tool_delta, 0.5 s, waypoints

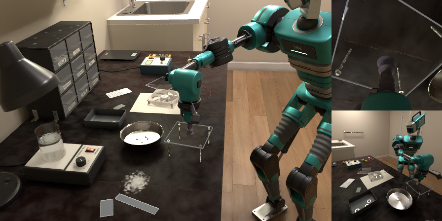R 51 563 860, 0 100 0, -94 0 -35, 40. Camera 625, -2 48 88, 100 5 0

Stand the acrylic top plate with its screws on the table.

R496499480499500500500
